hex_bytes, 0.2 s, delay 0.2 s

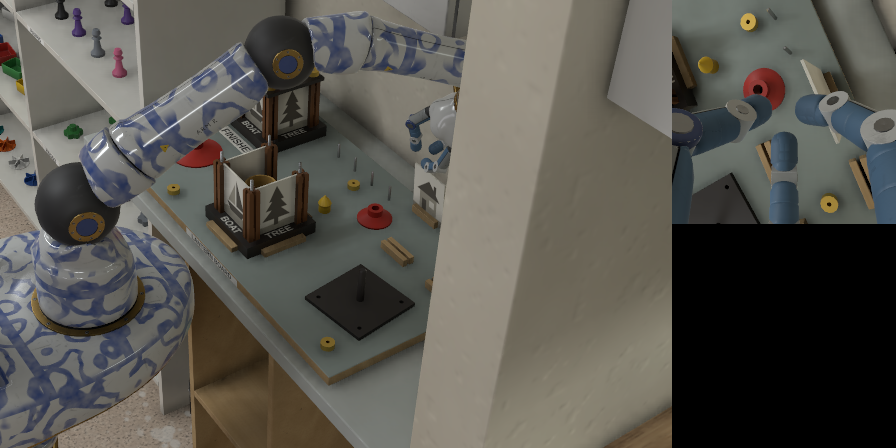R 197 1004 1476, -32 84 43, 85 46 -27, 19, tips 0 -17 147, 15 8 146, -15 9 147. Base. Camera 1173, 3 62 79, 100 -5 0

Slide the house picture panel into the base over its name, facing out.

7F282B855814802809DE1800800800800800800800800800800800800
